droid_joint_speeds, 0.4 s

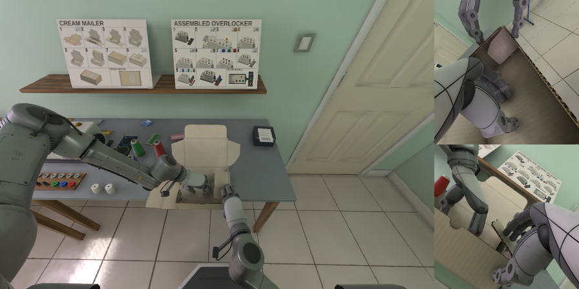R joints -15 19 -56 116 -71 -46 74, 409 -32 836, 65 11 -76, 75 12 66, 62, tips 12 12 134, 24 91 135, 6 89 135, -11 86 131. L joints 75 50 -123 110 -6 -6 63, 470 84 779, 10 -2 -100, -2 100 -2, 34, tips 14 -24 134, 25 -75 135, 6 -74 135, -11 -75 131. Torso joints 747. Base. Head 0 46. Camera 130 0 1448, 70 0 -72, 0 -100 0

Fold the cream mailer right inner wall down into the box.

[0.22, 0.27, -0.12, 0.22, 0.71, 0.09, -0.45, 0.37, 0.003, -0.010, -0.001, -0.002, 0.008, -0.001, 0.000, 0.003, 0.000, 0.000, 0.004, 0.000, 0.00, 0.00, 0.00, 0.00, 0.00, 0.00, 0.00, 0.59, 0.003, -0.007, 0.001, 0.000, 0.000, 0.000, 0.000, 0.000, 0.000, 0.000, 0.000, 0.000, 0.000, 0.000, 0.000, 0.000, 0.00, 0.00]
